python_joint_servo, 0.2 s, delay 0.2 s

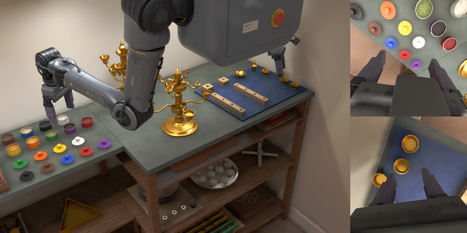R joints 75 70 -121 79 -58 -2 67, 310 -589 95, -22 -13 -97, -56 83 2, 55. L joints 10 3 21 97 -3 -108 16, 459 400 169, 0 0 -100, 57 -82 0, 94. Torso joints 653. Base. Camera -722 682 898, 70 -45 -56, -56 -82 -3
right.servo_j([1.307, 1.221, -2.117, 1.381, -1.018, -0.036, 1.175])
right.gripper.move(0.055)
left.servo_j([0.181, 0.048, 0.373, 1.693, -0.056, -1.880, 0.285])
left.gripper.move(0.094)
torso.move(0.653)
base.move(0.000, 0.000, 0.000)

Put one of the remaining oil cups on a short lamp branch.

right.servo_j([1.213, 1.151, -2.122, 1.225, -0.936, 0.028, 1.160])
